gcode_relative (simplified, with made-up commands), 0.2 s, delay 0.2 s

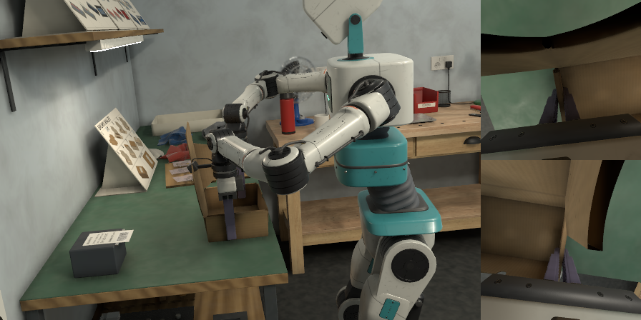R 431 -61 46, 0 0 -100, 18 -98 0, 9. L 434 197 20, -1 0 -100, 18 -98 0, 14. Base. Camera 220 1477 568, 13 -96 -26, -99 -11 -8

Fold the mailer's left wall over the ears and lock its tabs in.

T1 G91 G1 X0.0 Y0.0 Z0.0 A0.0 B0.0 C0.0 S0.0
T2 G91 G1 X-3.5 Y-0.4 Z37.9 A0.0 B0.0 C0.0 S18.7
